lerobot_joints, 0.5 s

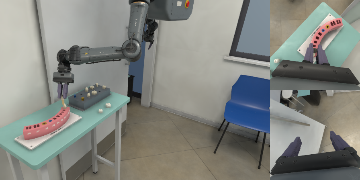R joints 85 35 -126 132 -84 -58 77, 360 -243 264, 51 -19 -84, -77 -54 -35, 94. L joints -22 22 41 90 -23 -90 -62, 161 680 149, -35 39 -86, 75 66 0, 15. Torso joints 696. Base. Camera -683 1121 618, 57 -70 -42, -76 -65 6
{"right_j1.pos": 85.1, "right_j2.pos": 35.4, "right_j3.pos": -126.3, "right_j4.pos": 132.4, "right_j5.pos": -83.6, "right_j6.pos": -57.9, "right_j7.pos": 76.6, "right_grip.pos": 100, "left_j1.pos": -22.4, "left_j2.pos": 22.5, "left_j3.pos": 40.9, "left_j4.pos": 90.4, "left_j5.pos": -23.1, "left_j6.pos": -89.9, "left_j7.pos": -61.9, "left_grip.pos": 16, "t1.pos": 696.2, "forward.pos": 0.0, "left.pos": 0.0, "turn_left.pos": 0.0}

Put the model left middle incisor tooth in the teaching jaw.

{"right_j1.pos": 85.1, "right_j2.pos": 35.4, "right_j3.pos": -126.3, "right_j4.pos": 132.3, "right_j5.pos": -83.7, "right_j6.pos": -57.8, "right_j7.pos": 76.7, "right_grip.pos": 100, "left_j1.pos": -22.6, "left_j2.pos": 23.5, "left_j3.pos": 38.7, "left_j4.pos": 87.8, "left_j5.pos": -22.2, "left_j6.pos": -87.4, "left_j7.pos": -60.5, "left_grip.pos": 0, "t1.pos": 696.2, "forward.pos": 0.0, "left.pos": 0.1, "turn_left.pos": 0.0}
